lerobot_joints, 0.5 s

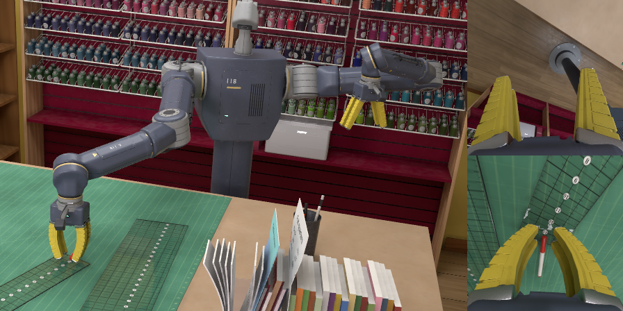R joints 86 7 100 56 62 93 -69, 664 -618 25, 4 -2 -100, -38 -92 0, 26. L joints 114 71 -85 137 -110 129 -149, 344 348 279, 0 0 -100, 14 -99 0, 110. Camera 2263 -640 927, -90 26 -35, 24 97 8
{"right_j1.pos": 86.4, "right_j2.pos": 7.1, "right_j3.pos": 100.1, "right_j4.pos": 56.4, "right_j5.pos": 61.5, "right_j6.pos": 93.1, "right_j7.pos": -69.2, "right_grip.pos": 23, "left_j1.pos": 113.7, "left_j2.pos": 71.4, "left_j3.pos": -84.6, "left_j4.pos": 136.9, "left_j5.pos": -110.4, "left_j6.pos": 129.0, "left_j7.pos": -149.4, "left_grip.pos": 100}

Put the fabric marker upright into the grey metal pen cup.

{"right_j1.pos": 85.2, "right_j2.pos": 7.3, "right_j3.pos": 100.4, "right_j4.pos": 55.7, "right_j5.pos": 62.9, "right_j6.pos": 92.1, "right_j7.pos": -68.4, "right_grip.pos": 20, "left_j1.pos": 113.7, "left_j2.pos": 71.4, "left_j3.pos": -84.6, "left_j4.pos": 136.9, "left_j5.pos": -110.4, "left_j6.pos": 129.0, "left_j7.pos": -149.4, "left_grip.pos": 100}
